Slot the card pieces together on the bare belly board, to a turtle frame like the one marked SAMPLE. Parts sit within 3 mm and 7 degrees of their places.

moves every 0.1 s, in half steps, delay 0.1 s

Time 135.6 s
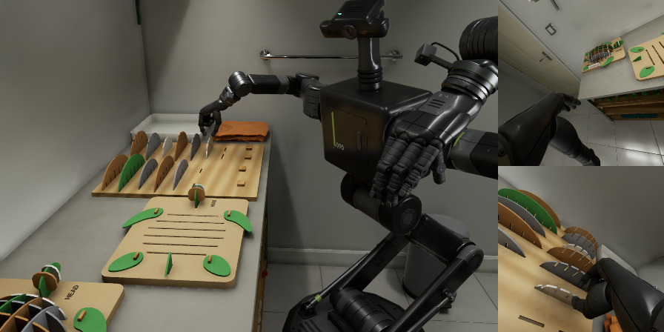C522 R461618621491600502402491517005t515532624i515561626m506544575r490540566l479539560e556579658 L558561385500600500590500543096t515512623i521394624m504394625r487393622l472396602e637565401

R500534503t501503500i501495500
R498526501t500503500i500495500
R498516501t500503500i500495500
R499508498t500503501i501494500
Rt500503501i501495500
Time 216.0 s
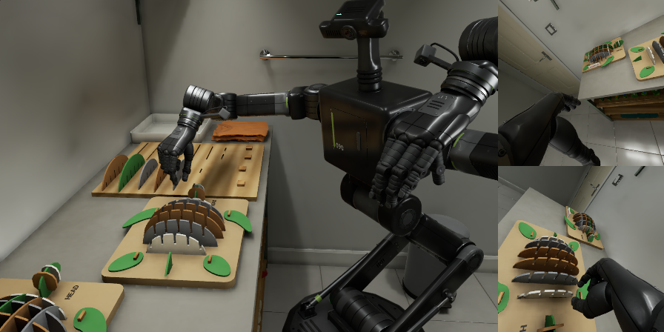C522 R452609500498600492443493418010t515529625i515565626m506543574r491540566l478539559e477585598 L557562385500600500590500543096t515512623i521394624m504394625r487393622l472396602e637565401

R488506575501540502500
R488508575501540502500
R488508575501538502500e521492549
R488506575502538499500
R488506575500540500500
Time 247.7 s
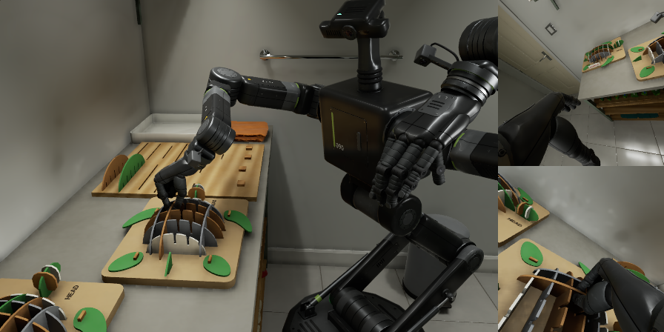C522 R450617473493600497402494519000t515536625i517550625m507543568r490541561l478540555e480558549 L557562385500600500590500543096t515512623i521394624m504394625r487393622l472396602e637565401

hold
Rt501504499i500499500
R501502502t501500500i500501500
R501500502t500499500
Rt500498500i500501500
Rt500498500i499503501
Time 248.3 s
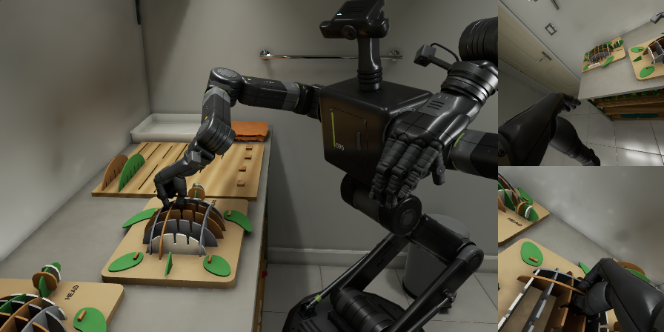C522 R450618473493600497402494519000t515534625i517550625m507543568r490541561l478540555e480558549 L557562385500600500590500543096t515512623i521394624m504394625r487393622l472396602e637565401

R502492503t500498500i499505502
R502472503t500492499i498516501m500500502r500500502l500500502
R498448507t500491500i498516500m500500504
R484440529t500494500i499512500m500500505r500499503
R466448555t500499500i500504499m499500502r500500502l500500502e492472550
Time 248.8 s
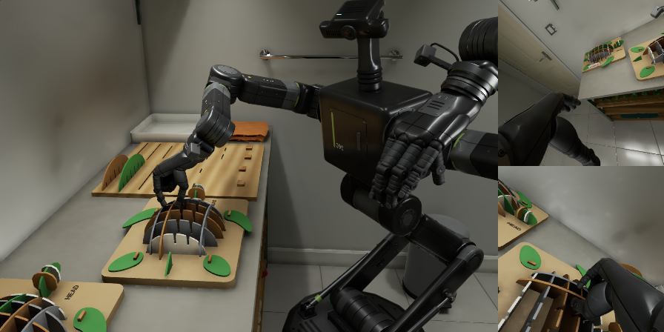C522 R449610475493600497402494519014t515525625i515566626m507543572r490541563l478540557e480555551 L557562385500600500590500543096t515512623i521394624m504394625r487393622l472396602e637565401

R449468580t500503500m499500502r500500502e486482572
R440488591t500504500i500498499r500500502e485492578
R438500598502500499500l501500501e487500584
R438502598e490504582
R438500598503500500500e494508579
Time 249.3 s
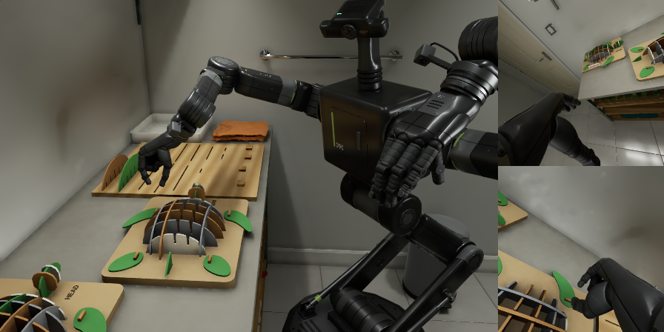C522 R436607494493600497402494519010t515529625i515565625m506543574r490540566l479540558e478552567 L557561385500600500590500543096t515512623i521394624m504394625r487393622l472396602e637565401

R438500598l500499501e497510577
R438500598501498502500e501508576
R436502599e505508574
R436500599501500502500
R438502598
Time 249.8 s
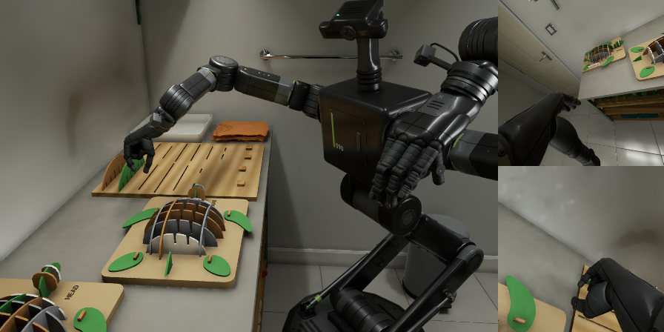C522 R420607517493600498402493518010t515529625i515565625m506543574r490540566l479539559e477554587 L557562385500600500590500543096t515512623i521394624m504394625r487393622l472396602e636565401

R439500597
R438500598501500502500e510512550
R438502598e512510546
R436502599501500502500e510512540
R438502598e508516534
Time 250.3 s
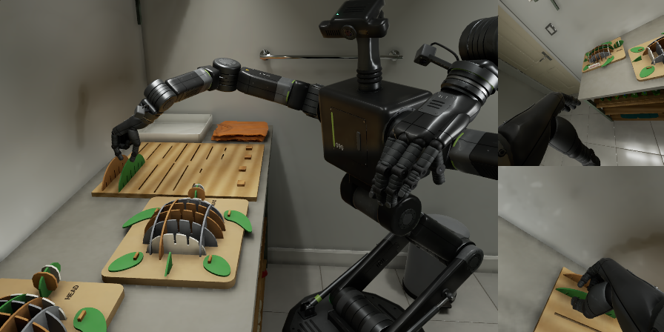C522 R405608541492600500402493518010t515529625i515565625m506543574r490540566l479539559e479558600 L557561385500600500590500543096t515512623i521394624m504394625r487393622l472396602e637565401

R437502596501500502500e507512527
R440498594
R446506589501500502500
R461522566
R474532539
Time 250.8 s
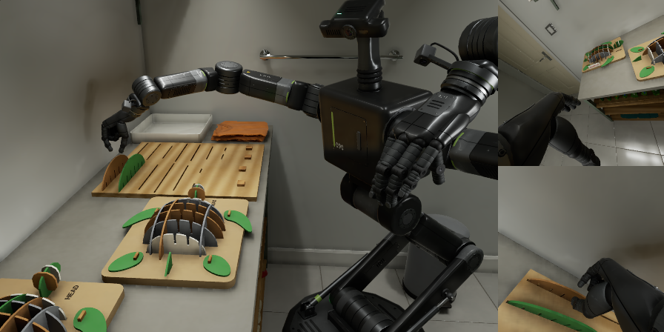C522 R390610563492600500402492518010t515529625i515565625m506543574r490540566l479539559e481561607 L557562385500600500590500543096t515512623i521394624m504394625r487393622l472396602e637565401

R490526517
R499508506501500502500
hold
hold
hold
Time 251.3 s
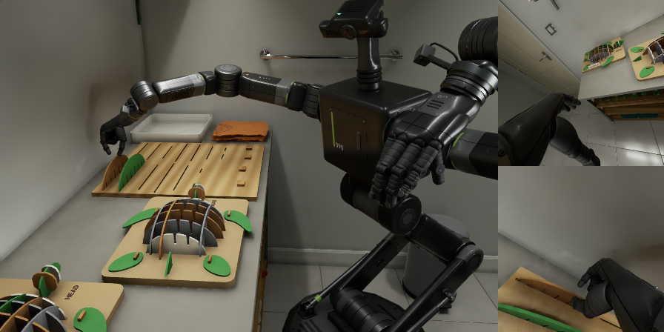C522 R387614567492600501402492518010t515529625i515565625m506543574r490540566l479539559e481564608 L557562385500600500590500543096t515512623i521394624m504394625r487393622l472396602e637565401

hold
hold
R502500499
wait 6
R501510502t500506500i500496500
R500522503
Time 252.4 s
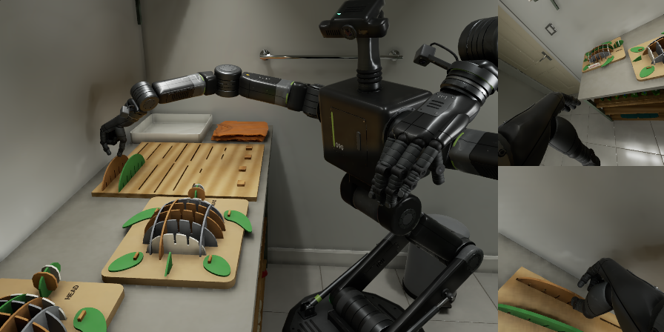C522 R387614566492600501402492518010t515529625i515565625m506543574r490540566l479539559e481564607 L557562385500600500590500543096t515512623i521394624m504394625r487393622l472396602e637565401

R500528503i500496500
R500526503t500505500i501495500
R501520502t500505500
R501512502t499505500i500495500
Rt499505500i500495500
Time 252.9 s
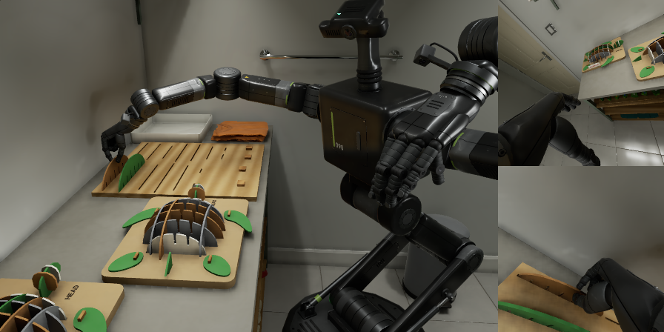C522 R387620567492600501402492518000t515537625i516558625m506543574r490540566l479539559e480567607 L557562385500600500590500543096t515512623i521394624m504394625r487393622l472396602e637565401

Rt500505500i500495500
Rt500503499i500498499
Rt501505498i501496498m500500498r500500498l500501498
Rm500500497r500500497
R501494502t501507498i501494498l501500497
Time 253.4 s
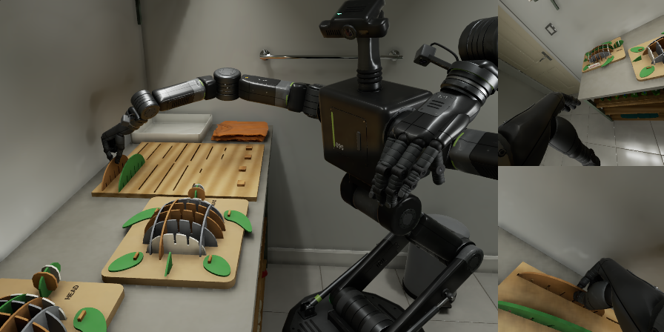C522 R387621567492600501402492518000t515540625i516556625m506543573r490540565l478539558e480567607 L557562385500600500590500543096t515512623i521394624m504394625r487393622l472396602e637565401

R503472500m500500497r500500497l501500498
R503444498e504474499
R508412491e505460496
R519396481m500500498r499501499l500501499
R536400461
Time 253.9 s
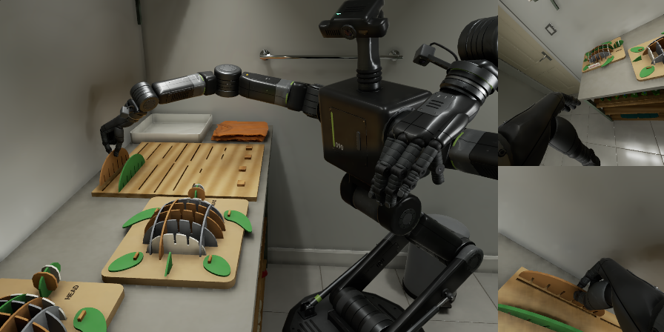C522 R387612566492600501402492518000t515541625i516556625m506544570r490540562l479540556e481563607 L557561385500600500590500543096t515512623i521394624m504394625r487393622l472396602e637565401

R552416439
R565446423
R572468412e501472482
R577486409e499476478
R580492406e496474468
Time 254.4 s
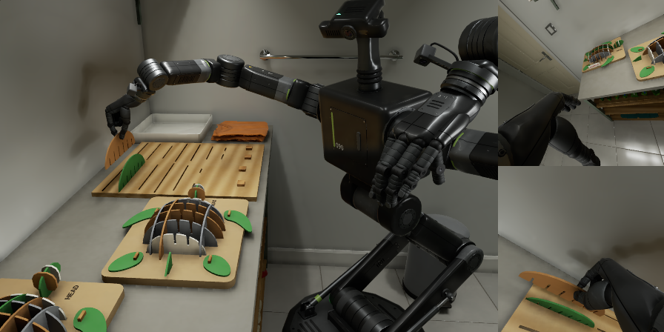C522 R400595551491600501402491518000t515541625i516556625m506544568r490541561l479541555e482555605 L557561385500600500590500543096t515512623i521394624m504394625r487393622l472396602e637565401

R578496408
R578498408
R578494408
R578496410e493480443
R578496408e494478435
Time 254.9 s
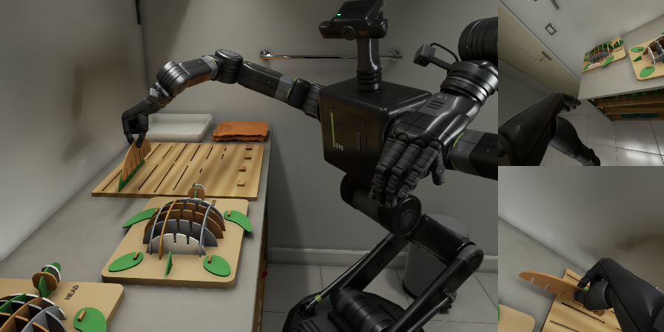C522 R419594527491600501402491518000t515541625i516556625m506544568r490541561l479541555e480550596 L557562385500600500590500543096t515512623i521394624m504394625r487393622l472396602e637565401

R578496408e497476428
R578496408e499480424
R577496409
R578496408
R578496410
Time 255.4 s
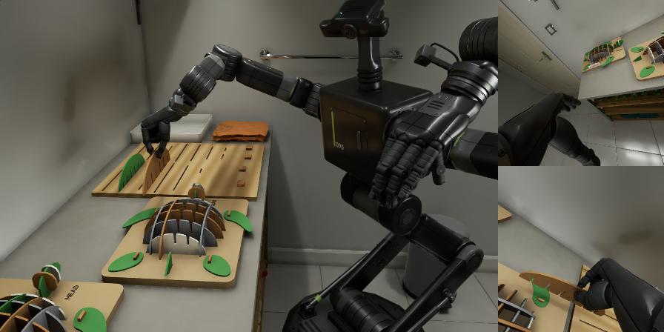C522 R439593504491600501402491518000t515541625i516556625m506544568r490541561l479541555e480545578 L557562385500600500590500543096t515512623i521394624m504394625r487393622l472396602e637565401

R578494410e516484411
R576494412
R576496412
R571500418
R554516438
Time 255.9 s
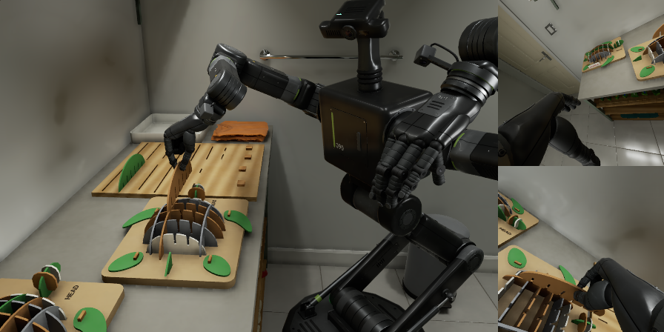C522 R458593481492600501402491518000t515541625i516556625m506544568r490541561l479541555e484542556 L557562385500600500590500543096t515512623i521394624m504394625r487393622l472396602e637565401

R533530464
R514526485
hold
hold
R502498503
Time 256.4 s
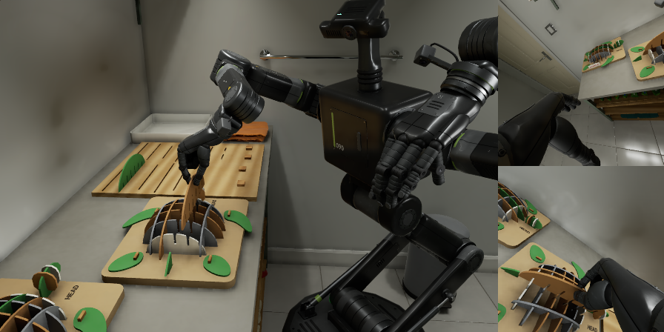C522 R466597471492600501402492518000t515541625i516556625m506544568r490541561l479541555e486545546 L557562385500600500590500543096t515512623i521394624m504394625r487393622l472396602e637565401

Re504492499
hold
hold
hold
hold
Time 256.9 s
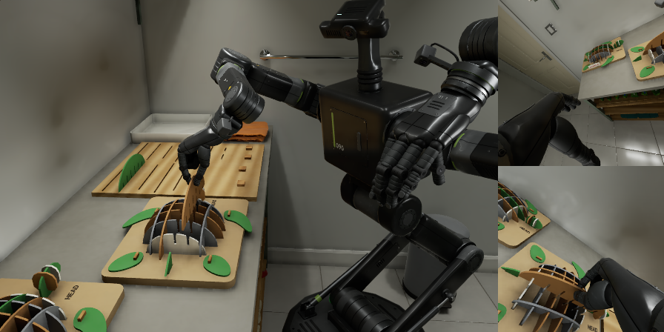C522 R466598471492600501402492517000t515541625i516556625m506544568r490541561l479541555e486544546 L557562385500600500590500543096t515512623i521394624m504394625r487393622l472396602e637565401

hold
R501496504
hold
R501496504
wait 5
R502504503498498501500
R504510502497496500500
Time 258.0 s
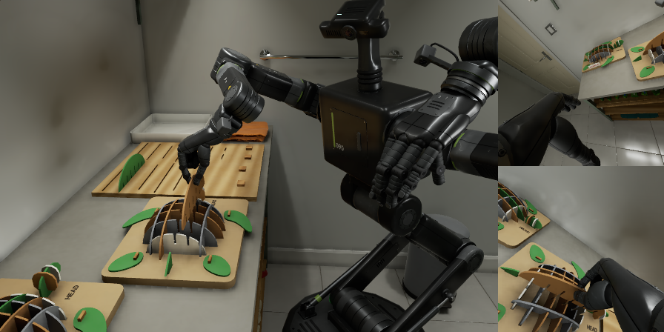C522 R466597472492600501402492518000t515541625i516556625m506544568r490541561l479541555e486544546 L557562385500600500590500543096t515512623i521394624m504394625r487393622l472396602e637565401

R504516502
R502518503
R500524503
R500528503
R501532502
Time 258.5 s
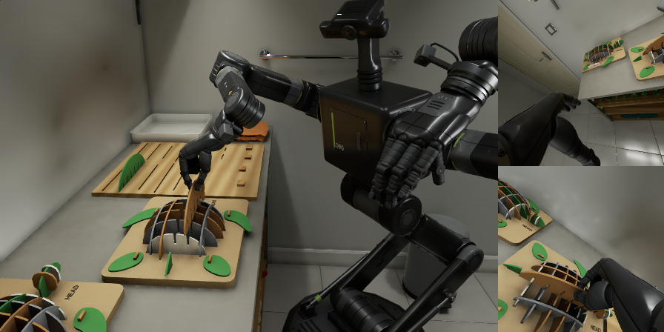C522 R466602472492600500402492516000t515541625i516556625m506544568r490541561l479541555e485546547 L557562385500600500590500543096t515512623i521394624m504394625r487393622l472396602e637565401

R502534503
R502532503
R502530503
R501530502
R501532502
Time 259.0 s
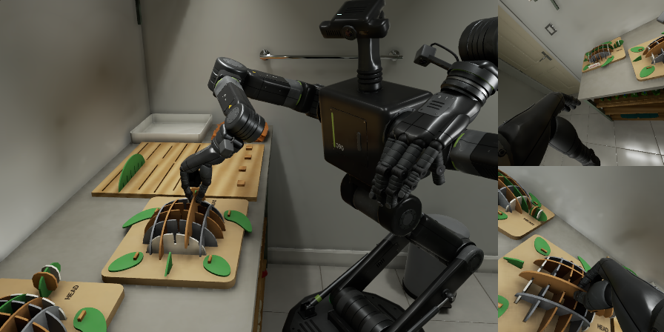C522 R466610472492600500402492516000t515541625i516556625m506544568r490541561l479541555e484551546 L557562385500600500590500543096t515512623i521394624m504394625r487393622l472396602e637565401

R500532503e500512490
R500530503
R501518502
hold
hold
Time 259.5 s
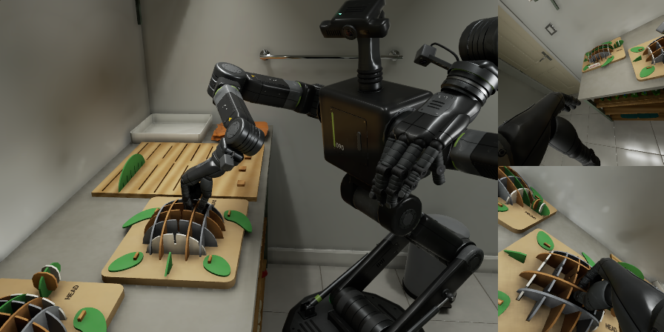C522 R466618472492600500402492516000t515541625i516556625m506544568r490541561l479541555e483554545 L557562385500600500590500543096t515512623i521394624m504394625r487393622l472396602e637565401

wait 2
Rt500503499i500497499
R501502504t501500500i500499500
Rt500499500i500501500
R501500504t500498500i500502500
Rt500498500i500503500
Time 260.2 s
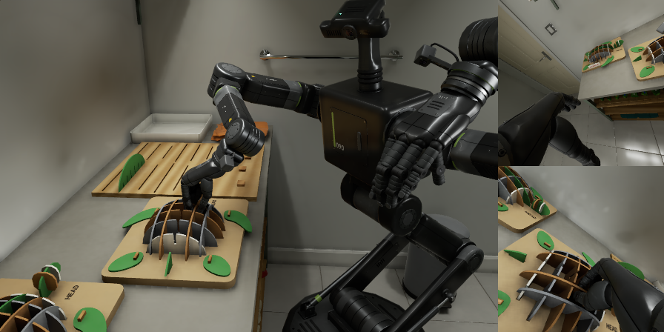C522 R466618472492600500402492516000t515540625i516557626m506544568r490541561l479541555e483554545 L557562385500600500590500543096t515512623i521394624m504394625r487393622l472396602e637565401

R501492502t500497500i500503500
R501470502t500490500i499508500m500500502r500500502l500500501
R498448507l500500502
R483440530i499505500m500500502
R464448556m500500502r500500502l500500502
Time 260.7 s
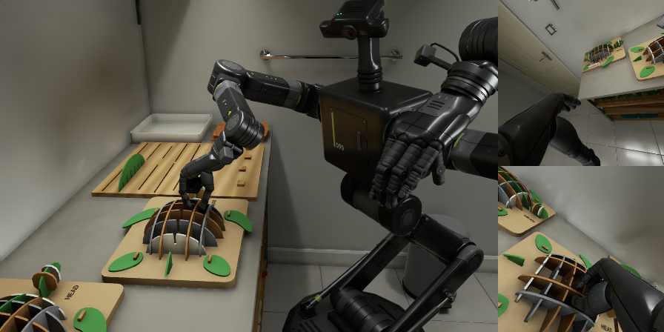C522 R466612472492600500402492516008t515530625i515564626m506544570r490541563l478541557e483552545 L557562385500600500590500543096t515512623i521394624m504394625r487393622l472396602e637565401

R446468582m500500502r500500502e482476580
R439486592m500500502r500500502
R433496599m500500502r500500502l500499501
R435500597m500500502
R435500597501502502500l501499501e492508590
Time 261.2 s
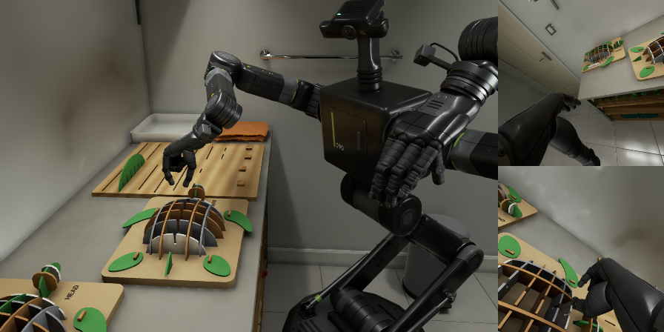C522 R452607492492600500402492516010t515529625i515565626m506544573r490541565l478540558e479548565 L557562385500600500590500543096t515512623i521394624m504394625r487393622l472396602e637565401

R435500597e498504586
R435498597e502506588
R435500600e505514588
R435500600e509514583
R433500599e512514578
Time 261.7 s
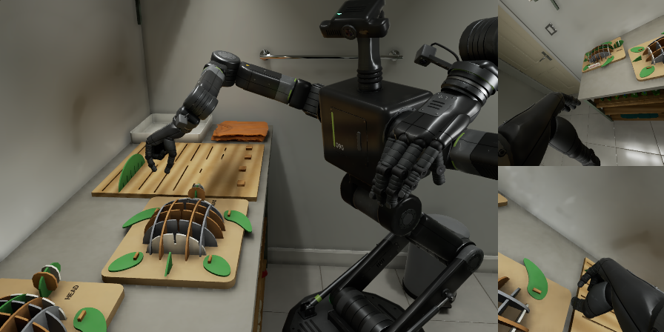C522 R434607518492600500402492517010t515529625i515565626m506544574r490541566l479539559e479551592 L557562385500600500590500543096t515512623i521394624m504394625r487393622l472396602e637565401

R434498596500500500500e515514571
R433500599e515520568
R435498597e517518560
R435500597e517516554
R435500600e517518550
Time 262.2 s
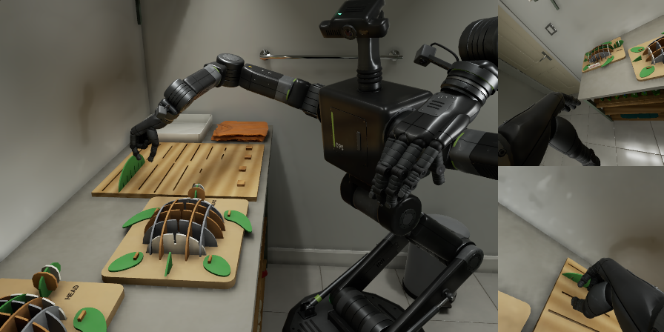C522 R419607539492600500402492517010t515529625i515565626m506544574r490541566l479539559e482555605 L557562385500600500590500543096t515512623i521394624m504394625r487393622l472396602e637565401

R436500599e516516543
R437500596
R442504587
R457518564501502502500
R476530538
